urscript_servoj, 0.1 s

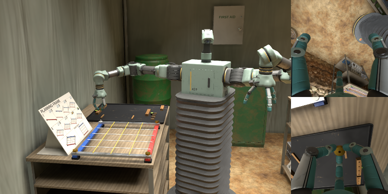R joints 94 105 -101 76 -120 99 -131, 203 -739 97, 0 -1 -100, -32 -95 1, 20, tips 0 -17 145, 16 8 145, -17 9 145. L joints 119 72 -90 107 -133 148 -111, 382 415 328, 0 0 -100, 0 -100 0, 142, tips 0 82 147, 71 -41 147, -71 -41 147. Torso joints 356. Base. Camera 1870 638 743, -83 -49 -26, -51 86 -2
servoj([1.6469, 1.8352, -1.7697, 1.3305, -2.0982, 1.7319, -2.2837]) # right
rq_move(219) # right
set_thumb([0.000, -0.017, 0.145]) # right
set_index([0.016, 0.008, 0.145]) # right
set_middle([-0.017, 0.009, 0.145]) # right
servoj([2.0721, 1.2504, -1.5754, 1.8726, -2.3137, 2.5839, -1.9368]) # left
rq_move(0) # left
set_thumb([0.000, 0.082, 0.147]) # left
set_index([0.071, -0.041, 0.147]) # left
set_middle([-0.071, -0.041, 0.147]) # left
set_torso([0.356])
set_base([0.000, 0.000, 0.0000])

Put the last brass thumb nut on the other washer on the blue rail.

servoj([1.6437, 1.7989, -1.7701, 1.3928, -2.0974, 1.7265, -2.2183]) # right
rq_move(245) # right
set_thumb([0.000, 0.000, 0.136]) # right
set_index([-0.007, -0.004, 0.131]) # right
set_middle([0.006, -0.004, 0.131]) # right
servoj([2.0717, 1.2500, -1.5757, 1.8713, -2.3137, 2.5832, -1.9371]) # left
set_base([0.000, 0.000, 0.0003])
